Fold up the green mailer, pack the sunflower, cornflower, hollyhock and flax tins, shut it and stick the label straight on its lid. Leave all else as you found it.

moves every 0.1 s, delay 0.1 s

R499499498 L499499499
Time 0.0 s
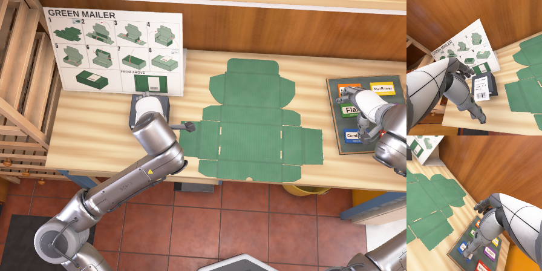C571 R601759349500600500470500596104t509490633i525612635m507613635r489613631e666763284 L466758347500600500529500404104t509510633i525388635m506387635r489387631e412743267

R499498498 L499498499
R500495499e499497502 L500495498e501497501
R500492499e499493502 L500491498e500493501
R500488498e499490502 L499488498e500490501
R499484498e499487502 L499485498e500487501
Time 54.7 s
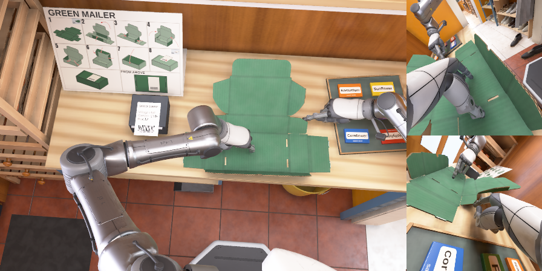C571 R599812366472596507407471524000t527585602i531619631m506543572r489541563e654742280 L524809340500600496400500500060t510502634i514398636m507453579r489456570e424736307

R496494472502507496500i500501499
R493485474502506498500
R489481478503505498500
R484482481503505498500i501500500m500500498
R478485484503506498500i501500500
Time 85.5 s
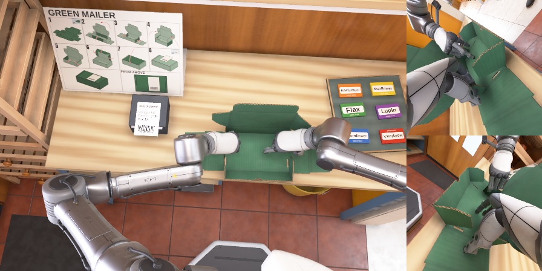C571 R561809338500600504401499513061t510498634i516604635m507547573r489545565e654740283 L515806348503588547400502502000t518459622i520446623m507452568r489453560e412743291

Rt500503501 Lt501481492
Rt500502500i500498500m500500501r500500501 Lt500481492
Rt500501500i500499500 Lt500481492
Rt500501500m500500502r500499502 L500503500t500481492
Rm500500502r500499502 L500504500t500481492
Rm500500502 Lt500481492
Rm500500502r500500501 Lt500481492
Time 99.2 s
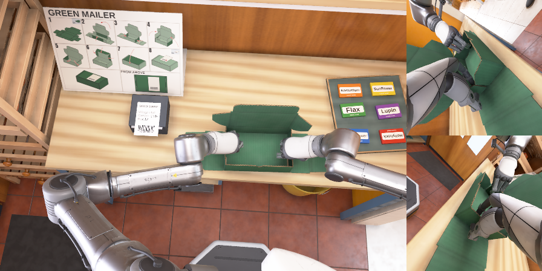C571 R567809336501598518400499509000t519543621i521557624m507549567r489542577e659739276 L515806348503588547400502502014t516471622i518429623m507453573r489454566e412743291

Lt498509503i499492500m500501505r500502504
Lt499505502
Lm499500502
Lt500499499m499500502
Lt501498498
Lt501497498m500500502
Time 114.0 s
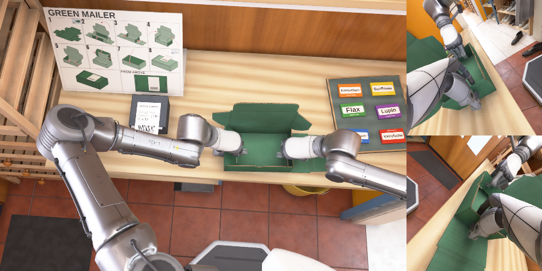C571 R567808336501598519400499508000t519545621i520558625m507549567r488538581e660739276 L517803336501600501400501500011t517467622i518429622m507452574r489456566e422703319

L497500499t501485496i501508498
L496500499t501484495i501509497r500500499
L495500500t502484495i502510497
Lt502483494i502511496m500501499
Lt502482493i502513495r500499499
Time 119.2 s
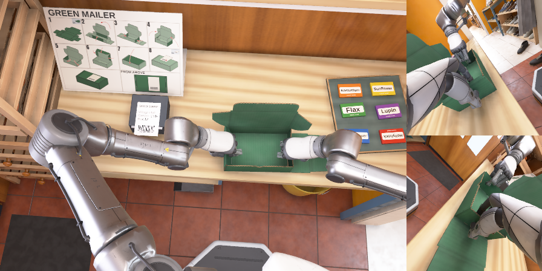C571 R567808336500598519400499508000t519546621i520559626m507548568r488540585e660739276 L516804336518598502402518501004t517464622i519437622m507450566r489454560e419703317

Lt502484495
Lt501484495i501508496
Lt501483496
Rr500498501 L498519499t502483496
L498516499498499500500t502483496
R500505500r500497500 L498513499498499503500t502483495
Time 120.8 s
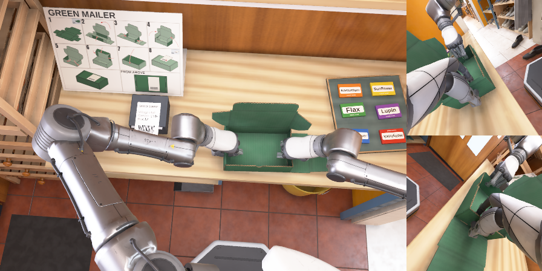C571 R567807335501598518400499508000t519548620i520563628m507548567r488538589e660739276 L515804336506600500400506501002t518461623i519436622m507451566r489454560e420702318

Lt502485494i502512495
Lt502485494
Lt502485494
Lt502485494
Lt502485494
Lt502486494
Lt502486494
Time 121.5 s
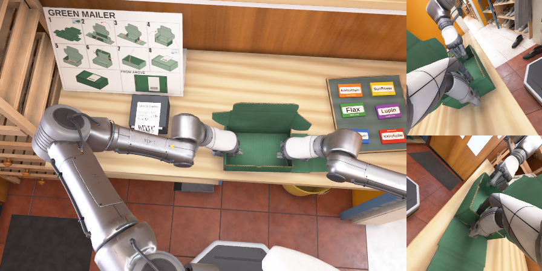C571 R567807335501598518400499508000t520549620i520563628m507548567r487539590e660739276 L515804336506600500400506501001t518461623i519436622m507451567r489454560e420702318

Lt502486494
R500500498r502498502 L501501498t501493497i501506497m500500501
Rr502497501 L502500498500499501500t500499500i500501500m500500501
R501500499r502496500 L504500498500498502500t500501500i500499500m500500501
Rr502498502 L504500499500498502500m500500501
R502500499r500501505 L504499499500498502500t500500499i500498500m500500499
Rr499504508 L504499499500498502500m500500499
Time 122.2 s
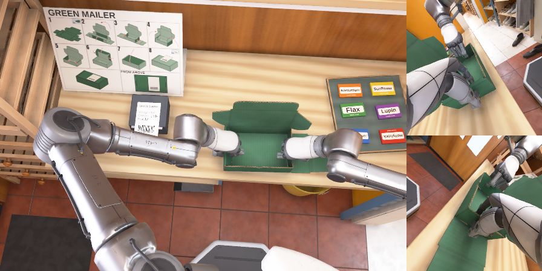C571 R567807335501598517400499508000t520549619i520563627m507548567r490534590e661738275 L516804336503600500400503498006t517465624i519434622m507451567r489454560e420704317

L503499499500499502500t500502499i499495500m500501500r500500501
R501501499r499503507 L503498499500499502500t499508498i498490500m500501506r500502505
R502502500r499503506 L503499500500499502500t499508498i498489501r500501506
Rr499503506 L502500500500499501500t499506498i498491501m500500506r500501506
Rr499503506 Li499494501m500500507r500501506
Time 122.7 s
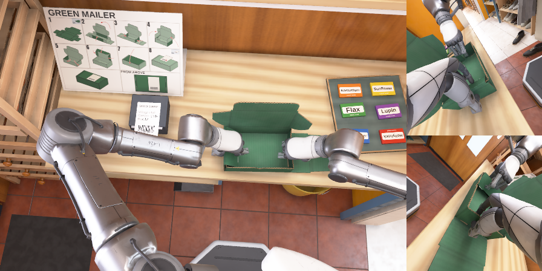C571 R568806335500598518400499508000t520549619i520563627m507548567r488537598e661738275 L517803336500600500400500496020t516474622i517423623m507452572r489455565e421706318

Lt500495499i500504499m500501507
Rr501501504 Lt500493500i501507499m500501503r500501501
Li501508499r500500499
L500499498t500495500m500500498r500500498
Rr501497501 Lt500494499i501505499m500500498r500499498
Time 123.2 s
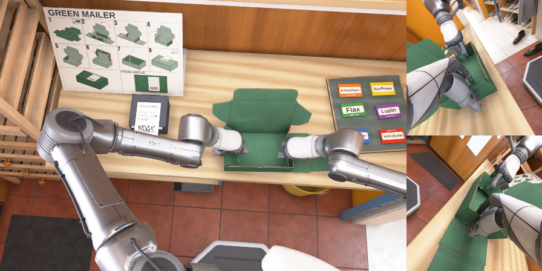C571 R568807335501598517400499509000t520549619i520563627m507548567r489539603e661738275 L517803336500600500400500496015t516471622i517425623m507453578r489456569e421706317

Rr500498502 Lt500493499i501506499m500500497r500499498
Rr500497501 Lt500493498i501507498m500500497r500499497
Rr500499502 L499500499500502499500t500492498i501507498m500500497
Rr500501504 L498500499500503498500t500491498i501508498m500500497r500500497
Rr500503505 L498500499500503497500t500490498i501508498m500500497r500499497
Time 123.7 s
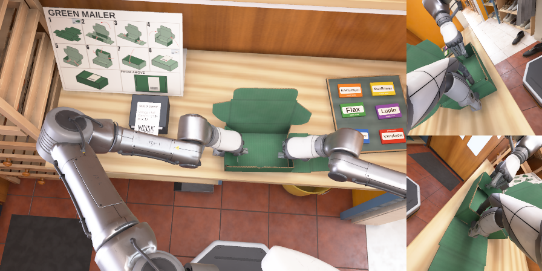C571 R568807335501599517400499508000t520549619i520563627m507548567r489536606e661738275 L517803336501600500400501498012t517468621i518428623m507453574r489455565e421705318

L498500499500503498500t500490498i501509498m500500497
L498500499t500491497m500500497r500499497
L498500499t500492498m500499497
L497501498t500493498r500499498
Rr500500499 L497501498t500493498
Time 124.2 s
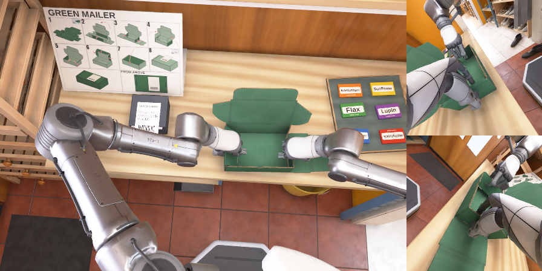C571 R568807335501599517400499508000t520549619i520563627m507548567r489539610e661738275 L517803336504600500400504501010t517466621i517427624m507452569r489454561e421703319

Rr500499499 Lt500493498
L498502499t500494498
Lt500494498
L498502499t500494498
L498503499t500494499
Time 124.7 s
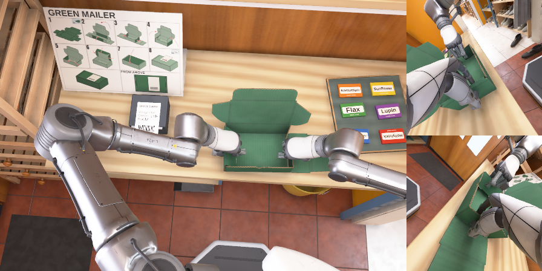C571 R568807335501599517400499509000t520549619i520563627m507548567r489538609e661738275 L516803336504600500400504501010t517465621i517427624m507451568r489453560e421702318

Lt500494499
Lt499494499
Lt499494498
Lt499494498
Lt499494498
Rt501506497i500494498 Lt499494499
Rt500501500i500499500 Lt499494499
Rt500499500i500501500 Lt499494499
R499500499 Lt499494498
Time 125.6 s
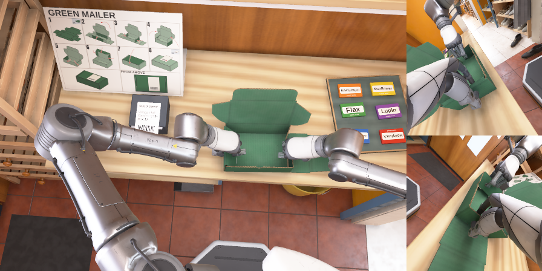C571 R568807335501599517400499508000t520548620i520564628m507548567r489538609e661738275 L516803336504600500400504501010t517465621i517427624m507451568r489453560e421702318

Rt500499500i500501500 Lt499494498
Rt500499500i500501500 Lt499494498
Rt498492502i499503498m500499506r500498481 Lt499494499
Rt498485502i499504496r500500472 Lt499494499
Rt497484502i498506497m499499512r501502474 Lt499494499
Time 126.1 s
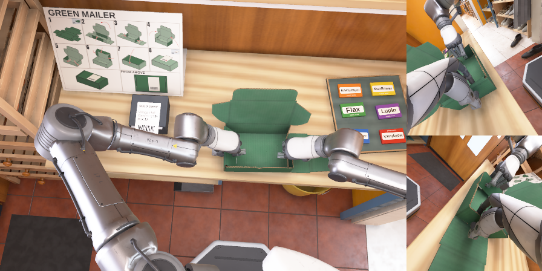C571 R568807335501599517400499508000t519543620i519567626m507547570r489536598e661738275 L516803336504600500400504501010t517465621i517427624m507451568r489453560e421702318

R500500499t497486501i498508498m499500510r501505484 Lt499494499
Rt498489501i498509499m499502509r500505490 Lt499494498
Rt499494500m500501509 Lt499495498
Ri500503500m500501507r500502497 Lt499495498
Rt500499500i500499500r500501498 Lt499495499
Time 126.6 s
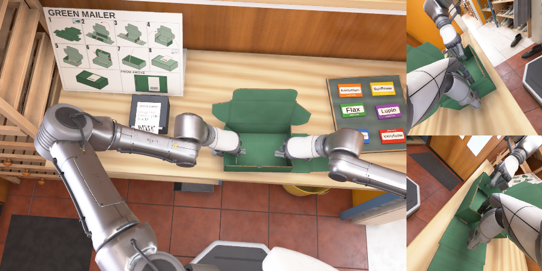C571 R568806335500598517400499508022t515525622i517578623m506547582r489542573e661738276 L516803336504600500400504501010t517465621i517427624m507451568r489453560e421702318

Ri500499500m500501504 Lt499494499
R500503498r500501499 Lt499494499
R500502498i500499500m500500502 Lt499494499
R500499498 Lt499494499
R500493497i500498500 Lt499495499
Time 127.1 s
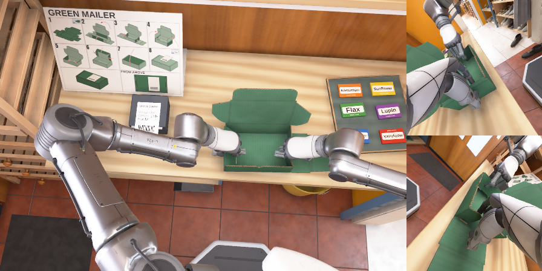C571 R568806335500598517400499509022t515524622i517578624m507547585r489543571e661738275 L516803336504600500400504501010t517465621i518427624m507451568r489453560e421702318

R500484497 Lt499494499
R499477499501500500500m500500499 Lt499494498
R499476501502500500500m500499498 Lt499494498
R499481505505500500500m500499498 Lt499495498
R498488512511500499500m500499497 Lt499495499
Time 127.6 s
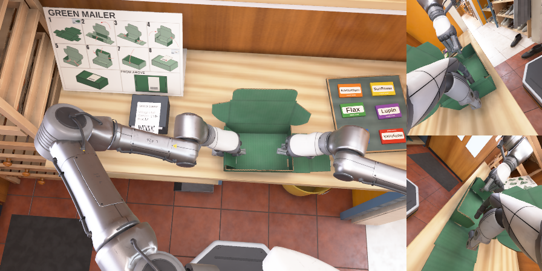C571 R568797335501598520400499508021t515524622i517577624m507547584r489544571e663734276 L516803336504600500400504501010t517465621i518427624m507451568r489453560e421702318

R498494519516500499500 Lt498495499
R497496521517499499500m500500498 Lt498494499
R498497516514499499500m500501498 Lt498494499
R499498508508500500500i500501500 Lt498494499
Lt498494499
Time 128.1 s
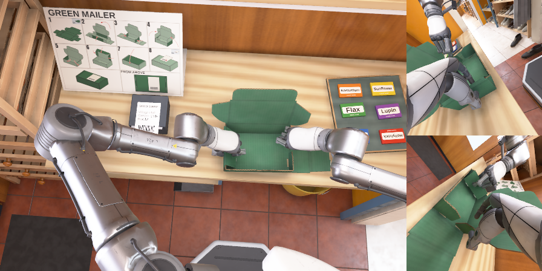C571 R568794345502590543400499507021t515524622i517577624m507547581r489544571e662738273 L516803336504600500400504501010t517465621i518427624m507451568r489453560e421702318

Lt498495499
Lt498495499
Lt498495499
Lt498494499
R499500500 Lt498494499
Lt498494498
Lt498495498
Lt498495498
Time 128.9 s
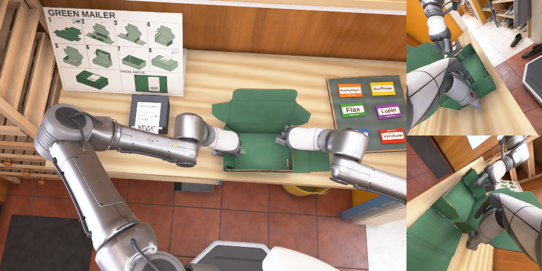C571 R568794346502590544400498508022t515524622i517577624m507547580r489544571e662740273 L516803336504600500400504501010t517465621i518427623m507451568r489453560e421702318

Lt498495499
R499499498t500501500i500498500 Lt498494499
R499499491493500500500t501505500i501495500 Lt498494499i502509497
R499500483486500500500i501495500 Lt498494499
R499500480483500500500t501505500i501495500 Lt498495499
R499502480482500500500t500504499i500495498m500500499 Lt498495499
R499510486487500501500t500501500i500499500m500499500 Lt498495499
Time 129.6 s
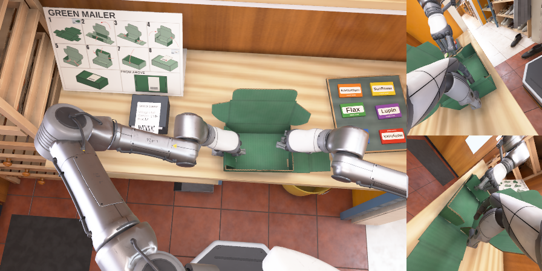C571 R567794339502596529400499508014t516529622i518572624m507547580r489544571e663735276 L516803336504600500400504501010t517465621i518427623m507451568r489453560e421702318

R500519494t500501500i500499500m500500501 Lt498495499
R500525497i500501501m500500501 Lt498495499
R500524499 Lt498495499
R500515499 Lt498495499
R499505499 Lt498495499
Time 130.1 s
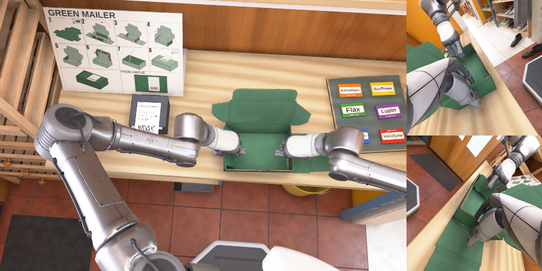C571 R567805336500598518400499508012t516531622i518571624m507547581r489544571e661737276 L516803336504600500400504501010t517465621i518427623m507451568r489453560e421703318

Lt498494498
Lt498494498
Rt500501500i500498500 Lt498494498
Rt501504500i501495500 Lt498495499
Rt501505500 Lt498495499
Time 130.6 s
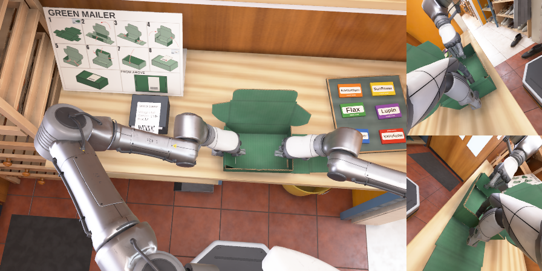C571 R567806336500598518400499508011t517531622i518570624m507547580r489544571e661738276 L516803336504600500400504501009t517465621i518428623m507451568r489453560e421702318

Ri501495500 Lt498494499
Rt501505500i500495500 Lt498494499
Rt501504500i500495500 Lt498494499
Rt501504500i500495500 Lt498494499i501509497
Rt501504500i501495500 Lt498494498
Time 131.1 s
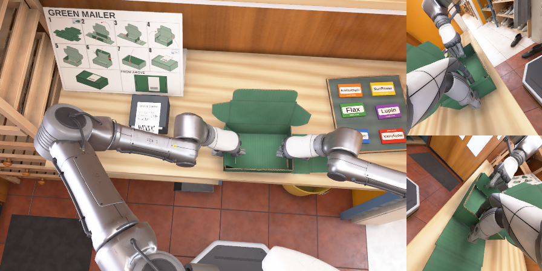C571 R567806336500598518400499508000t518539622i519563624m507547580r489544571e661738276 L516803336504600500400504501009t517465621i518428623m507451568r489453560e421702318

Rt501504501i501495500 Lt498494498
Rt501504500i501495499 Lt498494498
Rt500502499i500497498 Lt498494499
Rt501510495i501490494m500500498r500500498 Lt498494499
Rt502517491i503483489m500500497r500500497 Lt498494499
Rt502520490i504482488m500500497r500500497 Lt498494498
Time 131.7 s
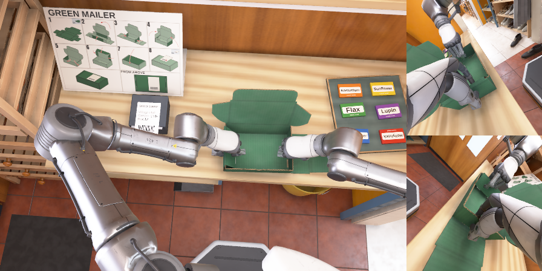C571 R567806336500598518400499508000t518542622i519557623m507547579r489544571e661738276 L516803336504600500400504501009t517465621i518428623m507451568r489453560e421702318

Rt502520491m500500497r500500497 Lt498494498
Rt502520491m500500497r500500497 Lt498494498
Rt502519491i504482489m500500497r500500497 Lt498494499
Rt502519491m500500497r500500497 Lt498494499
Rt502519491m500500497r500501497 Lt498494499
